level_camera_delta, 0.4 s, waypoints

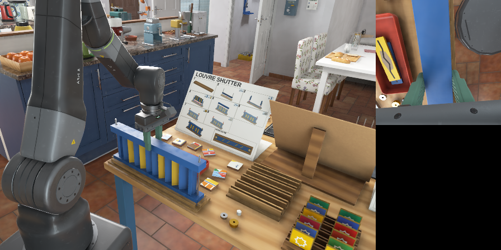R -104 478 802, 0 100 0, -61 0 -79, 40. Base. Camera 1429, 1 45 89, 100 -3 0

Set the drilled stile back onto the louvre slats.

R499508500500500500490 B500500500
